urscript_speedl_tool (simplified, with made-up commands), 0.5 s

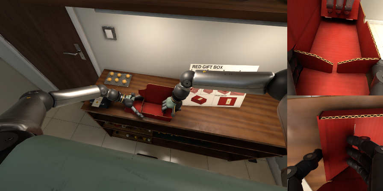R 175 655 338, -5 100 7, -98 -6 17, 40, tips 0 -30 145, 23 28 147, 0 28 147, -23 28 146. L 1 675 372, 89 43 -15, -17 1 -98, 120, tips 0 73 146, 23 -69 148, 0 -65 147, -23 -66 147. Base. Head 11 55. Camera 706, 0 82 57, 100 0 0

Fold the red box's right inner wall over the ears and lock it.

right: speedl(in_tool([0.013, -0.005, 0.010, 0.04, -0.01, 0.08]), a=5)
right: rq_move(198)
right: set_thumb([0.000, 0.013, -0.001])
right: set_index([0.000, 0.000, 0.000])
right: set_middle([0.000, -0.003, 0.002])
right: set_ring([0.000, -0.028, 0.000])
left: speedl(in_tool([0.000, 0.000, 0.000, 0.00, 0.00, 0.00]), a=5)
left: rq_move(40)
left: set_thumb([0.000, 0.016, -0.005])
left: set_index([0.000, -0.007, -0.001])
left: set_middle([0.000, -0.006, -0.001])
left: set_ring([0.000, -0.006, -0.001])
set_base([0.000, 0.000, 0.000])
set_head([0.00, 0.00])
